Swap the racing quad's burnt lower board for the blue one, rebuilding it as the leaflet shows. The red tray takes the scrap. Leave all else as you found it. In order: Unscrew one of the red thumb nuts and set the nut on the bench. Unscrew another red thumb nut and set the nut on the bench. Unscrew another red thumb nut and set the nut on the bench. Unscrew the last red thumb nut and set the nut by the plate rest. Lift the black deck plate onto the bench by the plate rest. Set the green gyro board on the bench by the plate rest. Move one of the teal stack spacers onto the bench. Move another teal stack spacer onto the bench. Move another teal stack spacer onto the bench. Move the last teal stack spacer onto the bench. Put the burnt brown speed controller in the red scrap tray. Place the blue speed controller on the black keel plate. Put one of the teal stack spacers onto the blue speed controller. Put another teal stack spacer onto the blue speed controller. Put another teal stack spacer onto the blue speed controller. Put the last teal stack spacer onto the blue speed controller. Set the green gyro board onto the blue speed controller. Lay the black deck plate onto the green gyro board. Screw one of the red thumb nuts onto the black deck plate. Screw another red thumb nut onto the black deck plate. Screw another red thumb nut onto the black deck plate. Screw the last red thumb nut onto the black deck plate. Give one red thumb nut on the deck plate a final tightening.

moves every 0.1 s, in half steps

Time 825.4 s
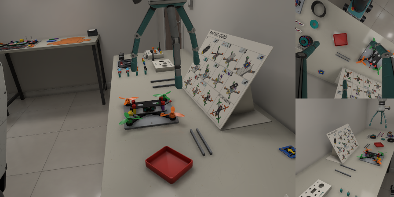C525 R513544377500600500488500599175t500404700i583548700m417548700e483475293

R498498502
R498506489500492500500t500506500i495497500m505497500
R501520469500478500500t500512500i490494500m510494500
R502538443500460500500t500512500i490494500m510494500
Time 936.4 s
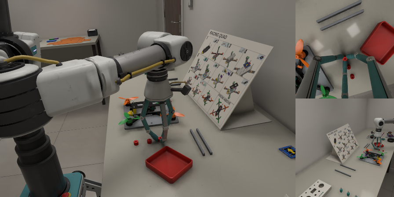C525 R505606394500600500430500429010t500490699i509506699m489507699e448534326

hold
hold
hold
Rt500504499i494497498m506496498
Rt500500501i500500501m500500501
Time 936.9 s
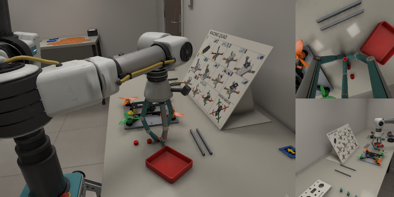C525 R505607394500600500430500429010t500489699i510506699m489507699e448534326

Rt500499500i501500500m499500500
Rt500499499i501501499m499501499
Rt500498499i502501499m498501499
Rt500497500i502502500m498501500
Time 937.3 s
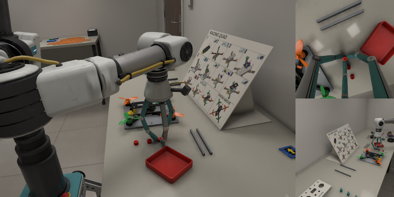C525 R505607394500600500430500429015t500487699i512507699m487508699e448534326

Rt500495500i504502500m497502500
Rm498501500
Rt500497500
hold
Rm500500501
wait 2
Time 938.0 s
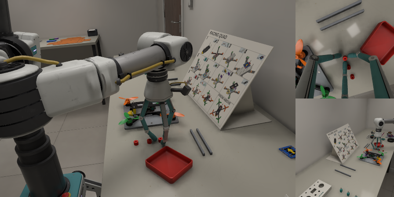C525 R505607394500600500430500429023t500482699i515509699m485509700e448534326

R498470502498516500500
R497442505498540500500
R500420520500576500500
R502418537500608498500e522466523
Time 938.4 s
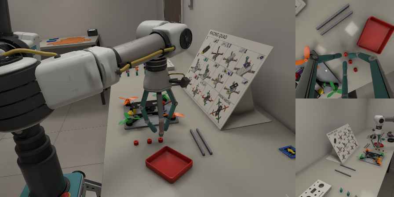C525 R505598396500600500413500451023t500482699i515509699m485509700e448532327

R505436562500628500500e535464536
R506456583500638500500
R507474598500640500500
R508482602500640500500
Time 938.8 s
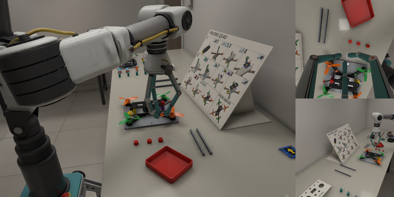C525 R507591409500600500404500528023t500482699i515509699m485509700e456526335

R508484602500640500500e554478569
R508484604500640500500e552476573
R508486604500640498500e547474574
R508490602500636498500e543480573
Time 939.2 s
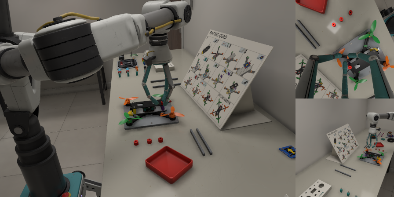C525 R509588427500600499455500589023t500482699i515509699m485509700e465521348

R506498587500612498500e537488565
R505508569500582500500e528496551
R503510542500548500500
R500506520
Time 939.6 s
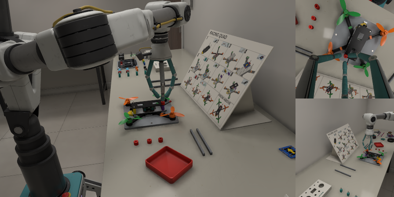C525 R510590438499600499500501600023t500482699i515509699m485509700e471519358

hold
hold
hold
R498510502502510498500
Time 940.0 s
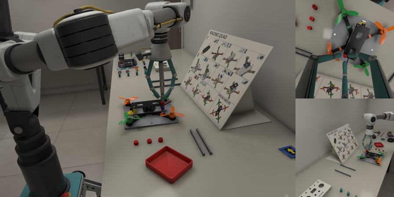C525 R510590438500600499502501600023t500482699i515509699m485509700e471519358

R497522503502516498500
R498530502502516498500
R498526502
R498516502
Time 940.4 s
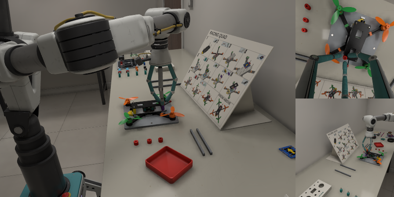C525 R510595438500600501510499600023t500482699i515509699m485509700e471521357

R497506503
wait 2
R498498502
hold
Rt500504501i496498501m505497500
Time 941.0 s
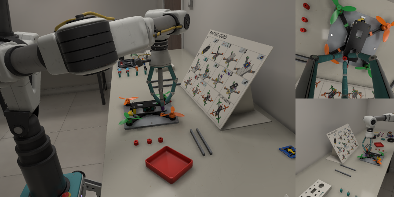C525 R510595438500600501510499600023t500482699i515509699m485509700e471522357

hold
Rt500505500i496497500m505497500
Rt500506500i495497500m505497500
Rt500506500i495497500m501499500
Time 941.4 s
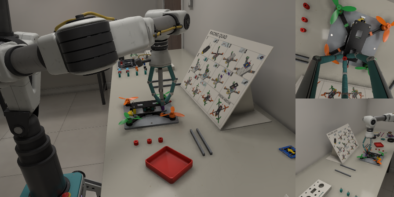C525 R510595438500600501510499600012t500488700i511506700m489507701e471522357

Rt500501500i497499499m503498499
Rt500505497i492496496m509495496
Rt500509496i488493494m514491494
R498498502500474500500t500508497i490494495m511493495
R498498502498426500500
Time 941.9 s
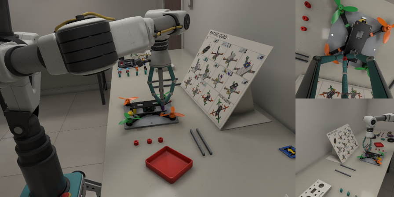C525 R510595438500600501502499600010t500489699i510505699m490506700e471522357

R498496502498384500500i490495496
R498496502498360498500m512494496
R498496502500352498500e501512496
R498498502500348500500t500508497i489493496m514493495
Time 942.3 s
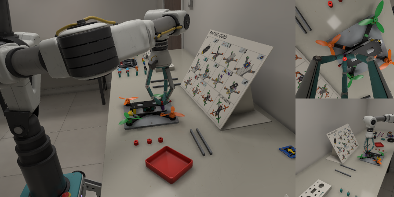C525 R510595438500600501430500571010t500489699i509506699m489506700e471524357

R498496502498348500500t500510496i488493495m516493493
R498496502498348500500i488492495m517492493
R498496502498348498500e500510498
R498498502498348498500i487492495m516492494
